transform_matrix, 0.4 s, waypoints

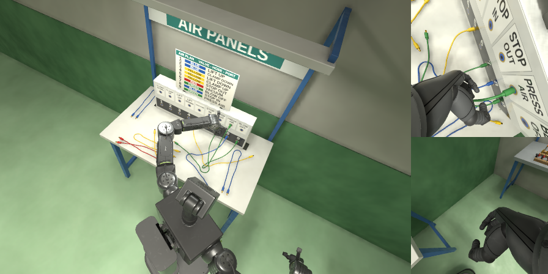R 389 -374 1053, 10 61 -78, 64 -64 -42, 14, tips 14 21 90, 14 58 92, 5 37 62, -8 34 56, -18 33 50. L 623 392 1029, 75 -42 -51, 24 -54 80, 14, tips 14 -20 91, 14 -58 91, 5 -37 63, -9 -34 55, -18 -33 50. Base. Camera -123 -183 2212, 41 41 -81, 80 -60 10
right matrix: 0.759 0.643 0.101 0.389 0.461 -0.641 0.614 -0.374 0.459 -0.419 -0.783 1.053; gripper: 0.014; thumb: 0.014 0.021 0.090; index: 0.014 0.058 0.092; middle: 0.005 0.037 0.062; ring: -0.008 0.034 0.056; little: -0.018 0.033 0.050
left matrix: 0.613 0.244 0.751 0.623 0.728 -0.544 -0.418 0.392 0.307 0.803 -0.511 1.029; gripper: 0.014; thumb: 0.014 -0.020 0.091; index: 0.014 -0.058 0.091; middle: 0.005 -0.037 0.063; ring: -0.009 -0.034 0.055; little: -0.018 -0.033 0.050
base: 0.000 0.000 0.000

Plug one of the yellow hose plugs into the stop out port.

right matrix: 0.760 0.642 0.101 0.389 0.461 -0.641 0.614 -0.374 0.459 -0.420 -0.783 1.052; index: 0.014 0.058 0.091; middle: 0.005 0.037 0.063
left matrix: 0.755 0.181 0.630 0.594 0.504 -0.775 -0.381 0.347 0.420 0.605 -0.677 1.052; thumb: 0.014 -0.021 0.091; middle: 0.005 -0.037 0.062
